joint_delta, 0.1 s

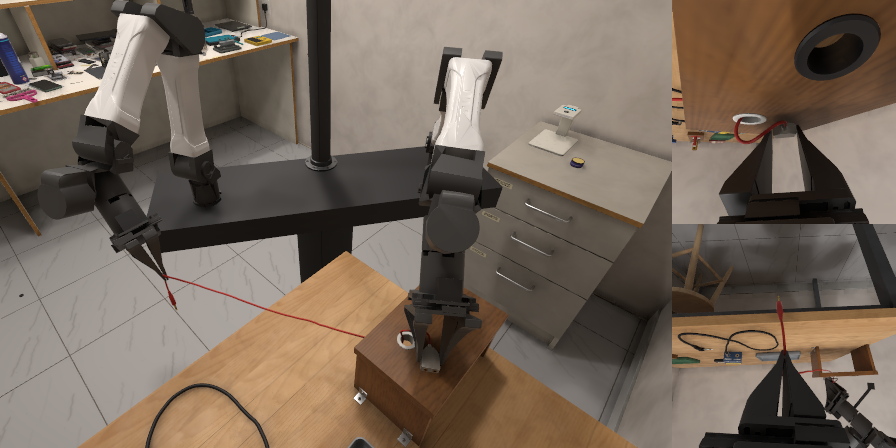R joints -33 -10 142 26 47 -50, 325 -363 104, 60 42 -68, -48 87 11, 1. L joints 28 43 70 22 96 7, 591 38 133, 68 -23 -69, 31 95 -1, 30. Camera 842 -162 622, -74 17 -65, 22 98 1

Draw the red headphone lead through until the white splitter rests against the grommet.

R491503496513497485499 L501500487531496500519
